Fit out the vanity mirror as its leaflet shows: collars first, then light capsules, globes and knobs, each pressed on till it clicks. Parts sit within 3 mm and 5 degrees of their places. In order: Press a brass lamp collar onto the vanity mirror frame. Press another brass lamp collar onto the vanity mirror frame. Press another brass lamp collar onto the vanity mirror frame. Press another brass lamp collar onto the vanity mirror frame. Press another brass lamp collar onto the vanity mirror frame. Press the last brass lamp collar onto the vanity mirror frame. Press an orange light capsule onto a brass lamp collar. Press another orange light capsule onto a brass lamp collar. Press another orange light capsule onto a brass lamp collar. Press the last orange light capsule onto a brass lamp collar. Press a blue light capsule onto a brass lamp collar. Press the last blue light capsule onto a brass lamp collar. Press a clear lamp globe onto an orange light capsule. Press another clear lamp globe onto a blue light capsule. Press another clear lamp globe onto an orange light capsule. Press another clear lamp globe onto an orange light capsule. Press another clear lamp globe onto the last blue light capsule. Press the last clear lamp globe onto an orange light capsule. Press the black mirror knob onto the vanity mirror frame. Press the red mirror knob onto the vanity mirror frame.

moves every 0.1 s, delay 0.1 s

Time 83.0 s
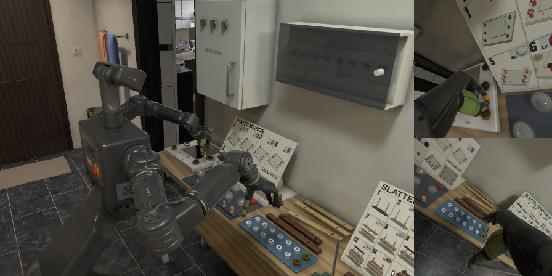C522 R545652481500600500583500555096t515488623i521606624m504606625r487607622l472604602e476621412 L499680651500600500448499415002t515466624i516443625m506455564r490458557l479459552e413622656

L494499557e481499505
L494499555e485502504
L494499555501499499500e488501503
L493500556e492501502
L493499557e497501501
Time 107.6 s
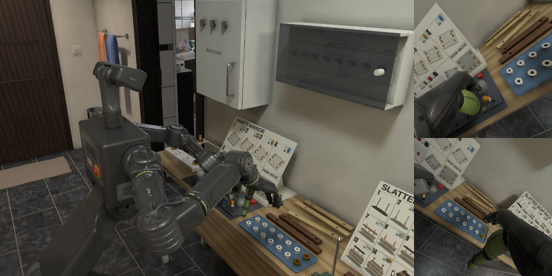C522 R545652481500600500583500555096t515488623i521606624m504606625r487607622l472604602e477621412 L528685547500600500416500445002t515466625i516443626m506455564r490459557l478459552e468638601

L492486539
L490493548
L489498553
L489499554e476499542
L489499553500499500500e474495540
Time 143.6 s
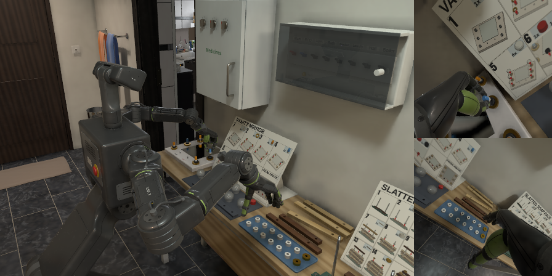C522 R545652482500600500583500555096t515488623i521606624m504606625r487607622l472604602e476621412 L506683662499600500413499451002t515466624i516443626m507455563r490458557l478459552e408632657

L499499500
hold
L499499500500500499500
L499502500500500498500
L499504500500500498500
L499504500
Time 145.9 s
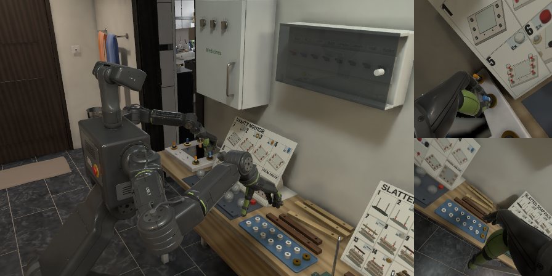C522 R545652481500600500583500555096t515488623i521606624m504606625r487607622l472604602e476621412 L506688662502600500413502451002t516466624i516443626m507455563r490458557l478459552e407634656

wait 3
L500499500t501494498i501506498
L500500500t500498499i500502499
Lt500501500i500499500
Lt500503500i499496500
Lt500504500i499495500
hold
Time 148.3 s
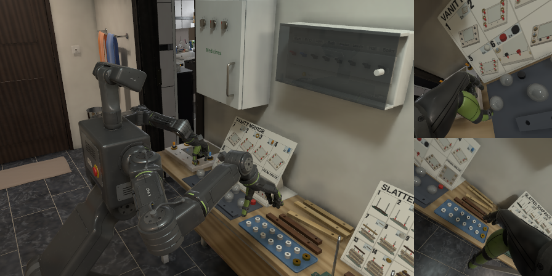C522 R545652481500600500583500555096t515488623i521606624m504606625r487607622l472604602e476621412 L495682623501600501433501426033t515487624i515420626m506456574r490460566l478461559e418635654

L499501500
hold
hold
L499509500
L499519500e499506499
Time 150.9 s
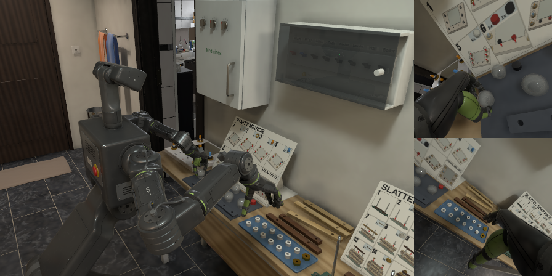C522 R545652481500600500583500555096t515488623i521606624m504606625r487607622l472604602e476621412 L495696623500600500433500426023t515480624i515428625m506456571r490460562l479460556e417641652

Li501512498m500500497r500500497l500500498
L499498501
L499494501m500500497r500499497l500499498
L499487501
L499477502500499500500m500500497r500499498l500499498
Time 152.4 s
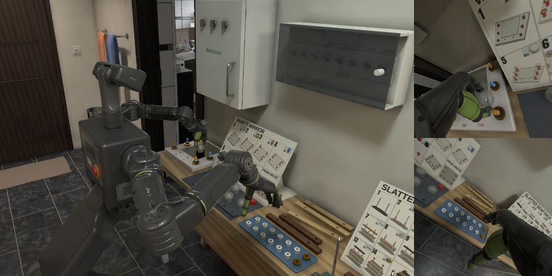C522 R545652482500600500583500555096t515488623i521606624m504606625r487607622l472604602e476621412 L493674659499600499443499418023t515480624i515428626m506455563r490458556l478458551e404629658

L498499553500496499500
L498500553500496500500
L498499553501496500500
L498500552501497499500
L499499553501497499500
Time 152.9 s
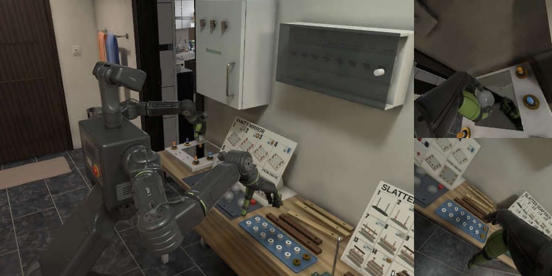C522 R545652482500600500583500555096t515488623i521606624m504606625r487607622l472604602e476621412 L492674688499600499449499414023t515480624i515428626m506455563r490458556l478458551e404629658

L499499553501496500500
L499500552501496500500e520497496
L499502548501497499500e522497495
L499503543501497499500
L499506530
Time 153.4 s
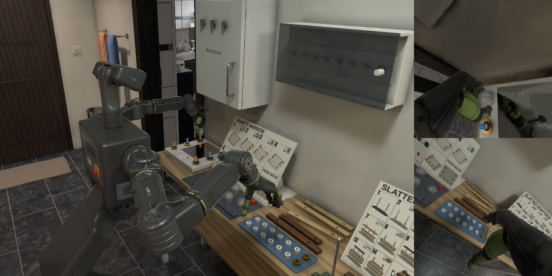C522 R545652482500600500583500555096t515488623i521606624m504606625r487607622l472604602e476621412 L492675716500600499454499411023t515480624i515428626m506455563r490458556l478458551e415628655

L500507516
L500505506
hold
hold
hold
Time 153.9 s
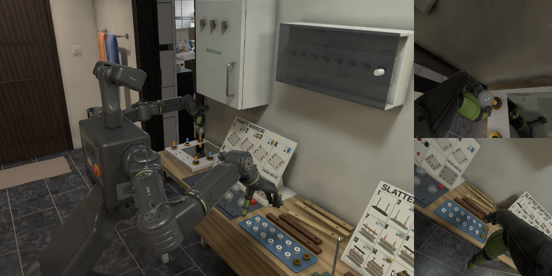C522 R545652482500600500583500555096t515488623i521606624m504606625r487607622l472604602e476621412 L492678722500600500455500411023t515480624i515428626m506455563r490458556l478458551e419629654

L499506500
L498513499
L498515499
L499512500
L499508500
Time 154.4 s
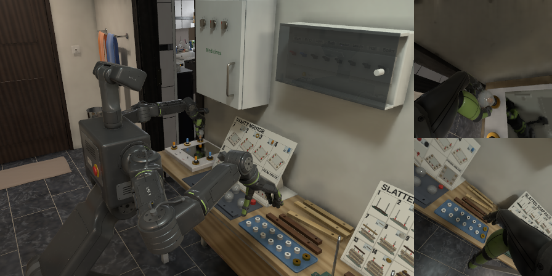C522 R545652482500600500583500555096t515488623i521606624m504606625r487607622l472604602e476621412 L491683722500600500455500411023t515480624i515428626m506455563r490458556l478458551e419632654

L499505499
L499504500
L499504500
L499504500
L499504500
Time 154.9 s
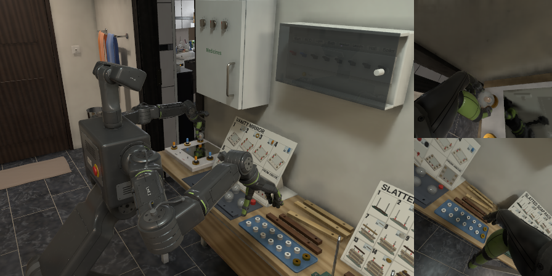C522 R545652482500600500583500555096t515488623i521606624m504606625r487607622l472604602e476621412 L491687722500600500455500411023t515480624i515428626m506455563r490458556l478458551e420633653

L499503499
L499503499
L499503500
hold
L499499500
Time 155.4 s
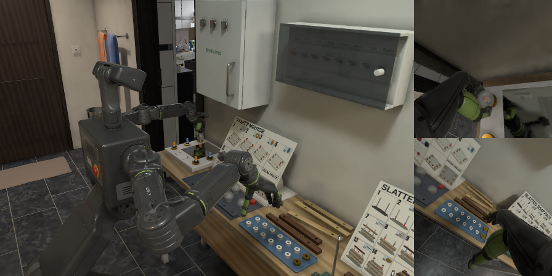C522 R545652481500600500583500555096t515488623i521606624m504606625r487607622l472604602e476621412 L491688722500600500455500411023t515480624i515428626m506455563r490458556l478458551e420634653

L499496500
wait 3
L499498500t500494499i501506499
L499500500t500501500i500501500
Lt500502500i500498500
Lt500504500i500496500
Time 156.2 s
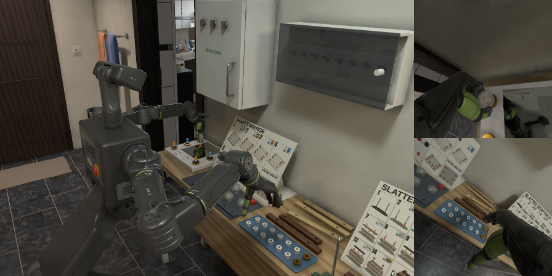C522 R545652482500600500583500555096t515488623i521606624m504606625r487607622l472604602e476621412 L491687722500600500455500411025t515482624i515428626m506455563r490458556l478458551e419633653

Lt500505500i500493500m500501503r500501502l500501501
Lt500504500m500500506r500502506l501502505
Lt500501500i500497500m500500506r500501505l500501503
L499495500t500499500m500500506l501502505
L499488500m500501505r500500502l501501504
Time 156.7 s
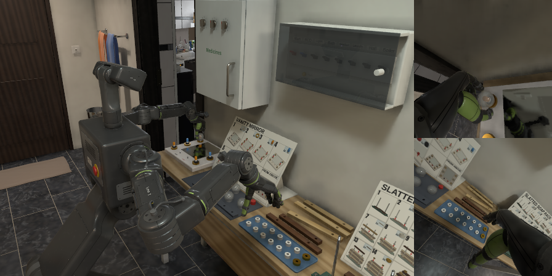C522 R545652482500600500583500555096t515488623i521606624m504606625r487607622l472604602e476621412 L491688722500600500455500411033t515486624i515421626m506456569r490460561l478459555e420633653

L500480497t500501500i500499500m500501504r500500502
L500475492500501500500t500501500r500500502l500500502
L502476482500503500500r500500502l500500502
L504483466500503500500r500500502e478492507
L506491453500503500500r500500502e479494507
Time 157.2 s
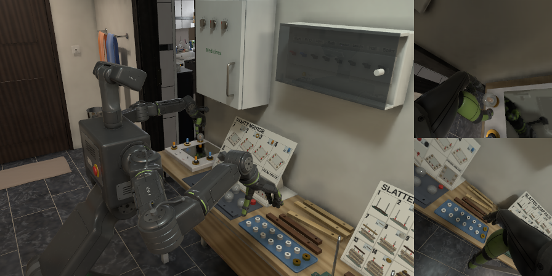C522 R545652482500600500583500555096t515488623i521606624m504606625r487607622l472604602e476621412 L492677716500600500453500412033t515486624i515420626m506457574r490460564l478461559e413629656

L506497448499503500500
L506498447499503500500
L506500447499503500500
L507500447499503500500
L507500447499503501500
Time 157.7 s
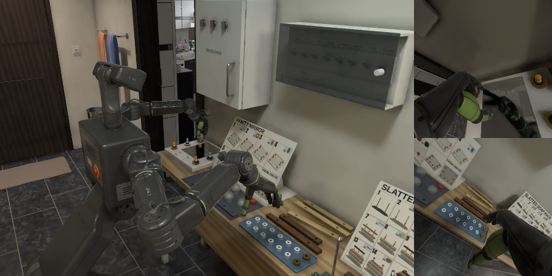C522 R545652482500600500583500555096t515488623i521606624m504606625r487607622l472604602e476621412 L496676689501600501448501415033t515487624i515420626m506457574r490460566l478461560e406629657

L507500447499503501500e506498499
L507499447499503500500
L507499447499503500500
L507500447499504500500
L507499448500504500500
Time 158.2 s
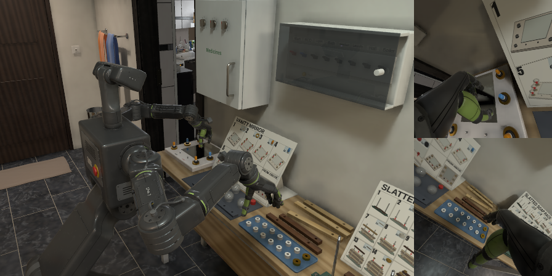C522 R545652481500600500583500555096t515488623i521606624m504606625r487607622l472604602e476621412 L501676660500600500443500418033t515487624i515420626m506457574r490460566l478461560e412630656

L507499448500503501500e524500493
L507499448500503501500e525501492
L507499447499503500500e527501490
L507500448499503500500
L507499449500503500500
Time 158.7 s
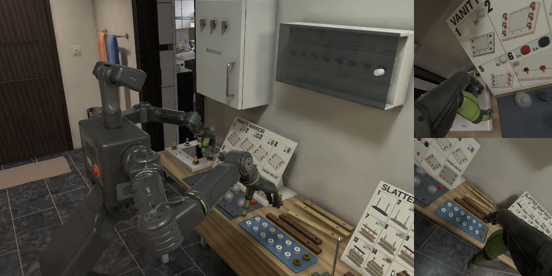C522 R545652481500600500583500555096t515488623i521606624m504606625r487607622l472604602e476621412 L505676631500600500439500421033t515487624i515420626m506457574r490460566l478461560e425631651

L507501448500503500500
L506504449499503500500e532505480
L506510453499503500500e530506479
L504518462500503500500e524509481
L502523474
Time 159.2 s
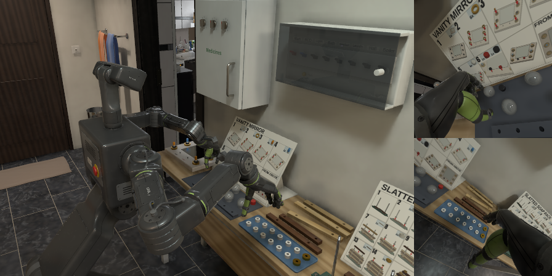C522 R545652481500600500583500555096t515488623i521606624m504606625r487607622l472604602e476621412 L509679604500600500434500425033t515487624i515420626m506457574r490460566l478461560e441635641

L501521487
L500514496
hold
hold
hold
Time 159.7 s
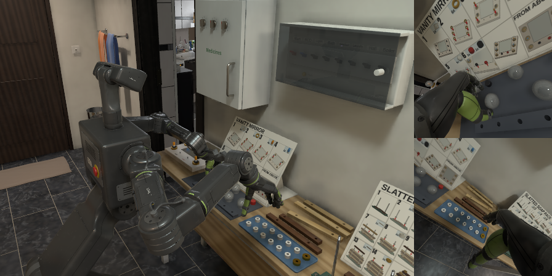C522 R545652482500600500583500556096t515488623i521606624m504606625r487607622l472604602e477621412 L510687599500600500434500425033t515487624i515420626m506457574r490460566l478461560e443639639

hold
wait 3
L498507501
L498515501
L498518501
L499515501
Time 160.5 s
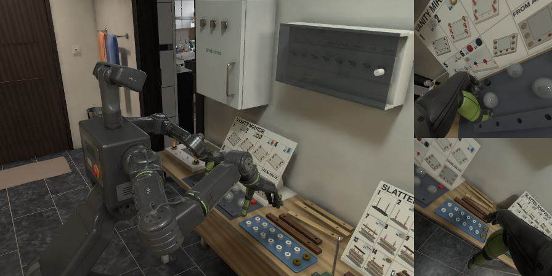C522 R545652481500600500583500555096t515488623i521606624m504606625r487607622l472604602e476621412 L510691599500600500434500425033t515487624i515420626m506457574r490460566l478461560e442641639

L499510501
L499506500
L499503500
hold
hold
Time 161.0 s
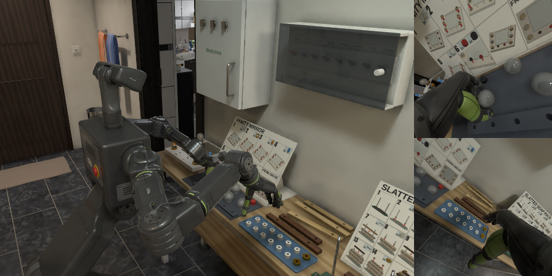C522 R545652481500600500583500555096t515488623i521606624m504606625r487607622l472604602e476621412 L510696599500600500434500425033t515487624i515420626m506457574r490460566l478461560e442643638

Lt500495500i500505500
hold
Lt500495500i500506500
Lt500496500i500506500
Lt500496500i500506500
Lt500499500i500503499
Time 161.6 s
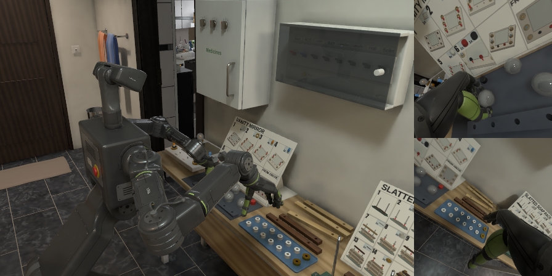C522 R545652481500600500583500555096t515488623i521606624m504606625r487607622l472604602e476621412 L510696599500600500434500425025t515482624i515426626m506457574r490460566l478461560e442643638

Lt500495499i501506498m500500499r500500499l500500499
Lt501490498i502510498m500500497r500500497l501500497
Lt501488498i501511498
Lt501488498i501511498m500500497r500500497l501499497
Li501512498m500500497r500500497l501500497
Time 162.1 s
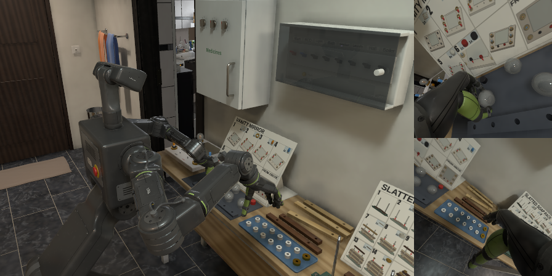C522 R545652481500600500583500555096t515488623i521606624m504606625r487607622l472604602e477621412 L510696599500600500434500425023t515481624i515428625m506457571r490460563l479461557e442643638

Lm500500497l500500498
Lm500500497r500499497l500500498
L499498500
L499493500t501488498m500500497r500499497l500499498
L499486501
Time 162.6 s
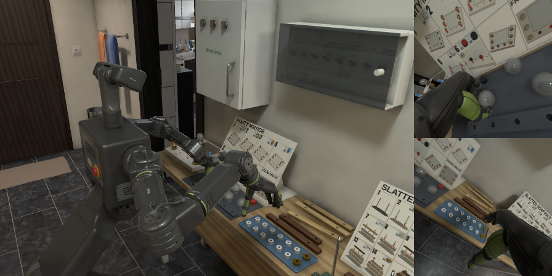C522 R545652481500600500583500555096t515488623i521606624m504606625r487607622l472604602e477621412 L510695599500600500434500425023t515481624i515429625m506457567r490459559l479460554e442643638

L499475502e502485503
L498467505m500499498r500499499l500499498
L495461514
L491462525
L487473538i501511498m500499499r500499499
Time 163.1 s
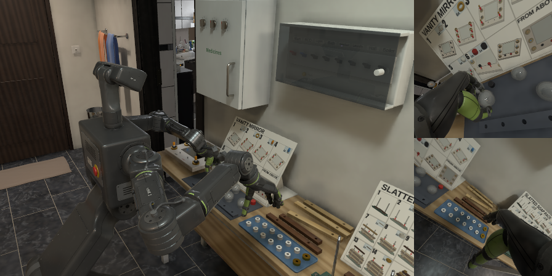C522 R545652481500600500583500555096t515488623i521606624m504606625r487607622l472604602e476621412 L509680603500600500434500425023t515481624i515429625m506456563r490458557l478458551e439634643

L483487547e464489524
L482494552e458491524
L482497553
L482499553
L482500552
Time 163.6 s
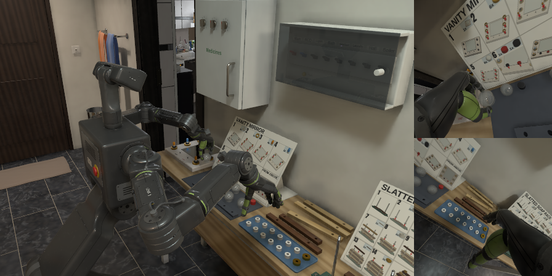C522 R545652482500600500583500555096t515488623i521606624m504606625r487607622l472604602e476621412 L500674629500600500434500425024t515481624i515429625m506455563r490457556l478458551e417630655

L482500552
L482499553e461495508
L482499553e466494505
L482499554e469496503
L482500553e471496502
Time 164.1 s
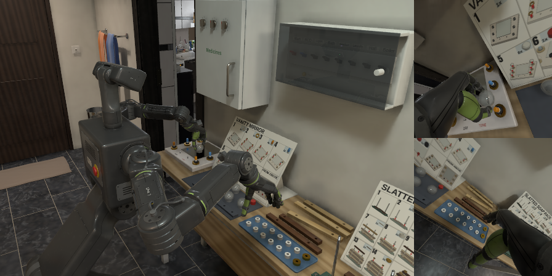C522 R545652481500600500583500555096t515488623i521606624m504606625r487607622l472604602e476621412 L490674658500600500433500425024t515481624i515429625m506455563r490457556l478458551e397628658

L482499553
L482498552
L482499552
L482500553
L483500552
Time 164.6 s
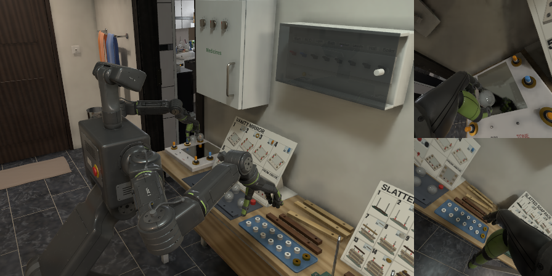C522 R545652482500600500583500555096t515488623i521606624m504606625r487607622l472604602e476621412 L480674686500600500433500425024t515481624i515429625m506455563r490457556l478458551e387628658

L484501549
L485504543
L490507530e502500500
L494508517e501498500
L497505508e501501500
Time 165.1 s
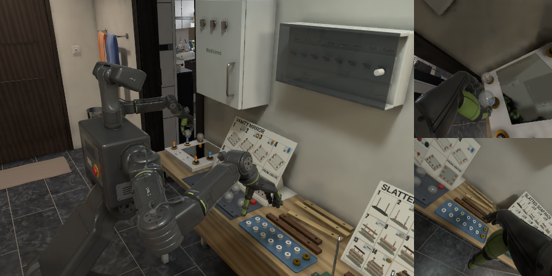C522 R545652482500600500583500555096t515488623i521606624m504606625r487607622l472604602e476621412 L473677708500600499433500425024t515481624i515429625m506455563r490457556l478458551e387628658

Le500502500
hold
hold
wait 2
L500499499
hold
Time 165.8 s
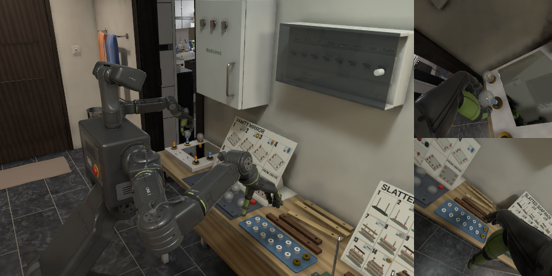C522 R545652482500600500583500555096t515488623i521606624m504606625r487607622l472604602e476621412 L473678709500600500433500425024t515481624i515429625m506455563r490457556l478458551e387628658

L500499499
hold
hold
L500507500
L499514500
L499515500
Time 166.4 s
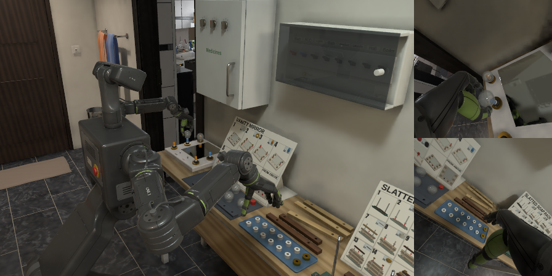C522 R545652482500600500583500555096t515488623i521606624m504606625r487607622l472604602e476621412 L473680709500600500434500425024t515481624i515429625m506455563r490457556l478458551e387629658

L499512500
L500509500
L500506500
L499504500
L499504500
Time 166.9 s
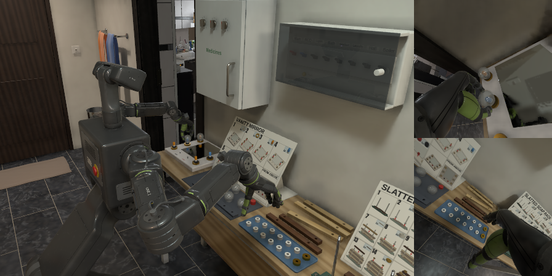C522 R545652482500600500583500555096t515488623i521606624m504606625r487607622l472604602e476621412 L473685709500600500433500425024t515481624i515429625m506455563r490457556l478458551e388631658

L499504500
L500504499
L500503500
L500504500
hold
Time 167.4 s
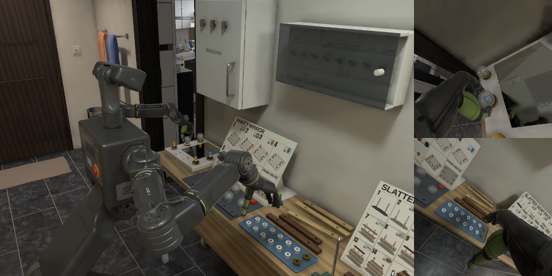C522 R544652481500600500583500555096t515488623i521606624m504606625r487607622l472604602e476621412 L473687709500600500434500425024t515481624i515429625m506455563r490457556l478458551e388632658

L500502500
L500499500
L500497500
L500496500t503488498
hold
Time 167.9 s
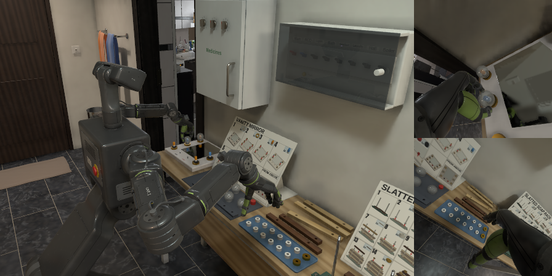C522 R545652482500600500583500555096t515488623i521606624m504606625r487607622l472604602e476621412 L473687709500600500434500425024t515481624i515429625m506455563r490457556l478458551e388631658

hold
L500499499t501491499i501508499
L500500499t500497500i500503500
Lt500501500i500499500
Lt500503500i500497500
Lt500505500i500495500
Lt500505500i500493500m500501505r500500503l501501504
